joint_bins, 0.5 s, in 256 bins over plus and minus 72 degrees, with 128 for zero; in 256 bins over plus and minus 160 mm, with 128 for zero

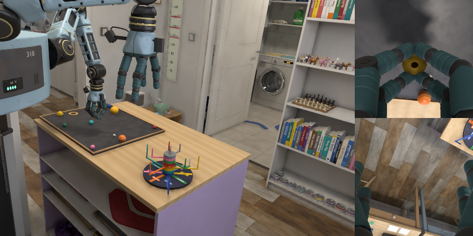R joints 128 4 -124 42 -44 100 121, 563 -94 1218, 0 0 -100, 0 100 0, 112, tips 19 -66 131, 19 66 131, -19 66 131, -19 -66 131. L joints 24 140 -93 143 -100 23 79, 103 450 881, -1 0 -100, 33 94 0, 0, tips 19 6 130, 19 -6 129, -19 -5 129, -19 6 130. Torso joints 724. Base. Camera 832 -709 1400, -25 90 -35, 95 30 9

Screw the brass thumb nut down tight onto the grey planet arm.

128 128 128 128 128 128 128 255 128 128 128 128 128 128 128 128 128 128 128 128 131 98 179 118 141 171 169 1 128 128 128 128 128 128 128 128 128 128 128 128 128 128 128 128
